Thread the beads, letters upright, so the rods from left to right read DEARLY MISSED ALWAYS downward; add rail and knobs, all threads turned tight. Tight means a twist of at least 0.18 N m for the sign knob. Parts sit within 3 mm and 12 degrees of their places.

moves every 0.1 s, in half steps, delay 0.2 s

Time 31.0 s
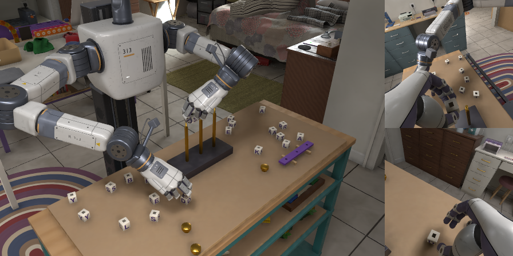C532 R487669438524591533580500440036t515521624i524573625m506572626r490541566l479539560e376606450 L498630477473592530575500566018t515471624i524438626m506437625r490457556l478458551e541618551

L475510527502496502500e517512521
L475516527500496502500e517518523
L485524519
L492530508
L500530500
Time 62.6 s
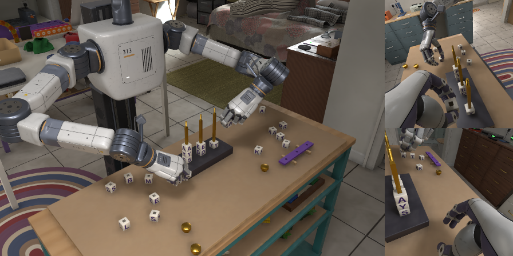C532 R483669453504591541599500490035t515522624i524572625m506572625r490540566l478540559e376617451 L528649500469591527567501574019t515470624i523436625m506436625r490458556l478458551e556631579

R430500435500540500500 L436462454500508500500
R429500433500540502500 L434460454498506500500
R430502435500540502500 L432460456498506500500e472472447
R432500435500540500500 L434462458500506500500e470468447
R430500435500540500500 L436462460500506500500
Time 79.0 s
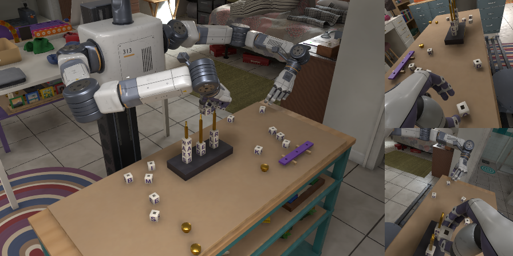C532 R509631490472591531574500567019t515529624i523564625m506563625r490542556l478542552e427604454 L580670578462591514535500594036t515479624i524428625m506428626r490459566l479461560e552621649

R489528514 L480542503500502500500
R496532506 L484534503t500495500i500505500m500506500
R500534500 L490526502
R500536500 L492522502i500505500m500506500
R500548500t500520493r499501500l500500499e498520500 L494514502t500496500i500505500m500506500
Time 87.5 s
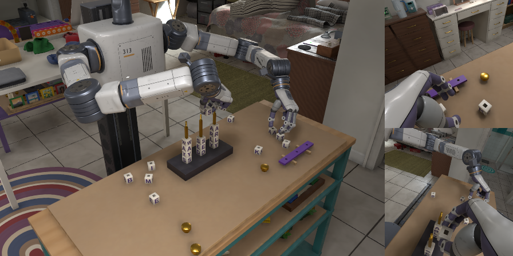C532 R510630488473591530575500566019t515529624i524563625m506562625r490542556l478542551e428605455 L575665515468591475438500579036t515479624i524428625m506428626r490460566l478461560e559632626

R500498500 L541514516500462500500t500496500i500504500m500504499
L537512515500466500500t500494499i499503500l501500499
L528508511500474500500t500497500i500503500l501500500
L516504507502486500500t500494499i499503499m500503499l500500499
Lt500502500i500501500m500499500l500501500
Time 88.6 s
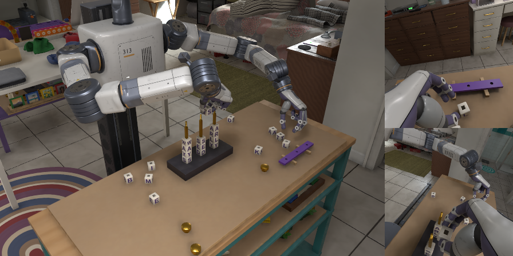C532 R510630488473591530575500566019t515529624i524563625m506562625r490542556l478542551e428605455 L587669519479591465414500552027t515474625i523432626m506432625r490460566l479461560e558631630

R477518527500498498500 L491540482
R485524519 L491542482
R494530508 L493536486t500495500i500507500m500505500
R500530500t501520493m500489495r500501500 L496526488
R500532498 L496520492t500495500i500507499m500505500
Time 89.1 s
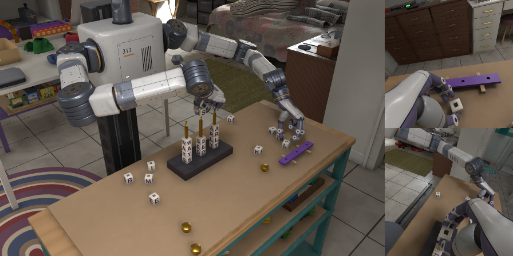C532 R505635494474592529574500567019t515529624i524563625m506562625r490542556l478542551e423606453 L586678515479591466415500552028t515475624i523431626m506432625r490460566l479461560e557635627

R500536500 L498514496t500499500i500503499m500501500
R500542500 Lt501491497i499506498m500504498r500500499l500500499
R500558500e498524500 Lt502482494i499508497m500507496r500500497l501500497
R500570500e496528500 Lt502477492i498511496m500510495
R500562500 Lm500509496r500500497
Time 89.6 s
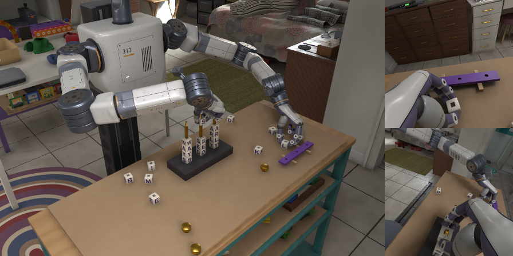C532 R505644494474592530574500567019t515529624i524562625m507562625r490543556l478542551e422611453 L585681514479591465415500552020t515472624i524437626m506437625r490460566l478461560e557637625

R500542500t502516496i499492498m499492497 L500498500r500500497l501500497
R500520500t500505499i499497499m500497499 L500486500t502479493
Rt500499500i500501500m500501500 L498470500500502500500r500500497
Rt500497500i500503500m500503500 L490452494498506500500i499511497r500500497l500500498
R502498498t500496500i500505500m500505500 L478442489498512500500
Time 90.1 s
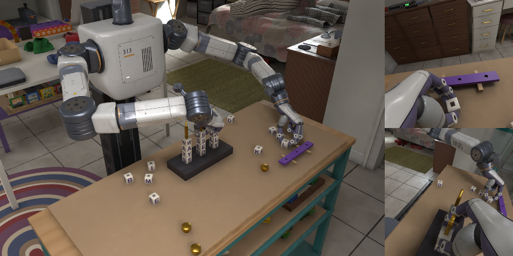C532 R505656494473592530574500567020t515528624i524563625m506563625r490543556l478542551e421617453 L585680514479591465415500552018t515471624i523438625m506437625r491460561l480461555e557637625

R510494490 L463446483500522500500r499499497l500500498
R517488477t500495500i500506500m500507500r500499502l500499501 L453458480502532500500
R525484461500502500500t500497500i500505500r500500504l501497503 L445468474500538500500e507486484
R524482449500504500500r500499504l500499504 L443470472500538500500r500499499l500499499
R506490452500516500500r500498506l501499503 L441472472500538500500
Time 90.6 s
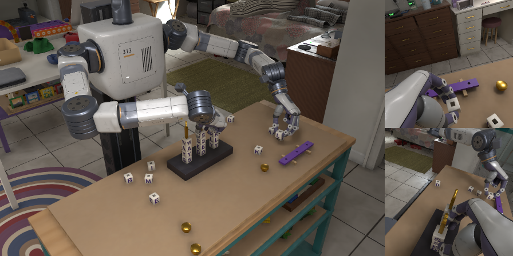C532 R508654491474592530574500567032t515522624i524569625m507570625r490542557l478541551e423617453 L576667510473591470426500567018t515471624i524438626m507437625r490460558l479461553e559634624

R484500457500530500500r500498505l501499506 L441472472500538500500
R466510457500538500500r500499504e425496477 L439470472500538500500r500499499l500499499
R458514460500538500500 L439470472500538500500
R457514462500538500500r500500502 L439470472500538502500
R457514464500538500500 L441470472500536502500t503479493r499498499l500499500
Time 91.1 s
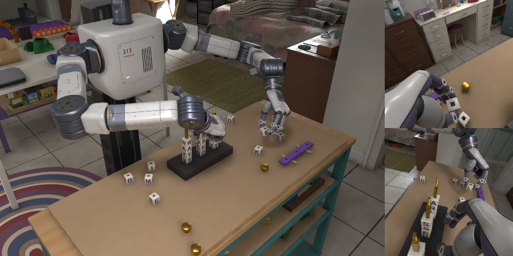C532 R506654479480592535587500549036t515521624i524572625m506572625r490540564l479539559e417615451 L561660504465592481452500588018t515471624i524438626m507437625r490458557l478459551e560632617

R455514464500538500500 L441472472500536500500
R455514462500538500500 L439472472500538500500
R455516462500538500500 L437470472500538500500e498492446
R457516462500538500500 L439470472500538502500e498488444
R457514462500538500500 L441472472500538502500
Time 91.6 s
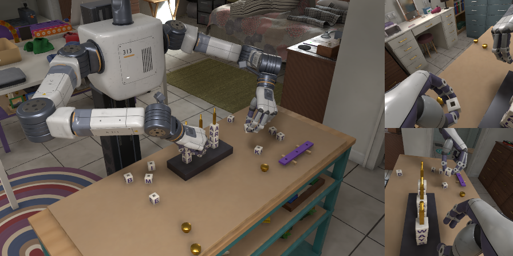C532 R495657469493592539599500517036t515521624i524572625m506572625r490540566l479539559e395615448 L545652497460591494484500599018t515471624i524438626m507437625r489457556l478458551e561632605

R457514462500538500500 L439474472500538500500
R455514462500538500500 L437472472500538500500
R455516464500538500500 L437470472500538500500
R455516464500538500500e439490516 L439470472500538500500
R457514464500538500500e441488518 L439472472500536500500
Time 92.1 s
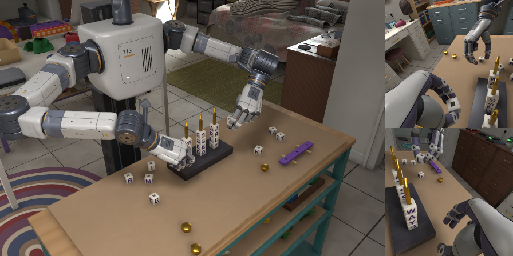C532 R484661459507592539599500483036t515521624i524572625m506572625r490540566l479539559e377614450 L529645490460591507518500598018t515471624i524438626m507437625r489457556l478458551e559630589

R457514462500538500500e449488518 L437472472500536500500
R457516464500538500500 L437472472500538500500
R457516464500538500500 L439472472500538500500
R457514464500538500500 L437470472500538500500
R455514464500538500500 L437470472500538500500
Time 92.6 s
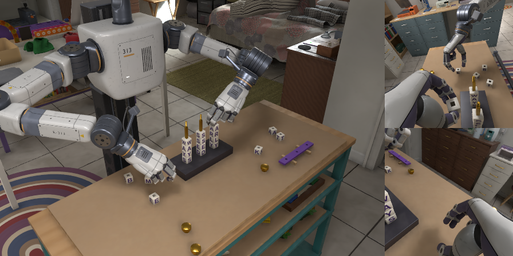C532 R474665451519592535589500454036t515521624i524572625m506572625r490540566l479539559e362612455 L515638484464591519546500589018t515471624i524438626m507437625r489457556l478458551e553626571

R457514466500536500500 L439472474500536500500
R465512469500532500500 L451478480500528500500
R475508477500524500500 L467486485500518500500
R486504489500514500500 L484492493500510502500
hold
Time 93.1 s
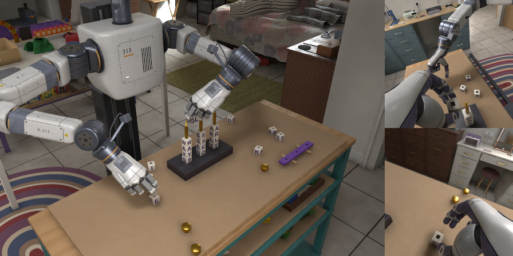C532 R463668440530591527568499426036t515521624i524572625m506572625r490540566l479539559e352612460 L499631478472591530573500568018t515471624i524438626m507437625r489457556l478458551e543619553

hold
hold
hold
hold
R504510500 L492504510500496500500
R508520504 L483508521500494500500
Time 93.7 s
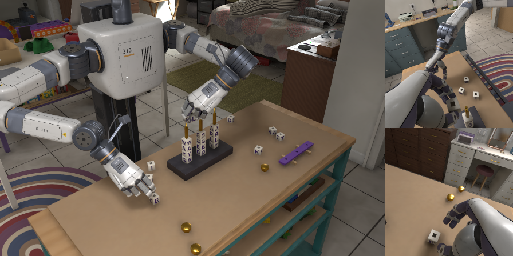C532 R462669440531591526565499424036t515521624i524572625m506572625r490540566l479539559e350612461 L497630477472591531575501566018t515471624i524438626m507437625r489457556l478458551e541618550

R514532507502500502500 L481514525500492500500
R518540509 L481520521500494500500e515520523
R516542507 L488528512e511516518
R512536508t500505500i500496500m500495500 L496532504
R510528508 L500532500
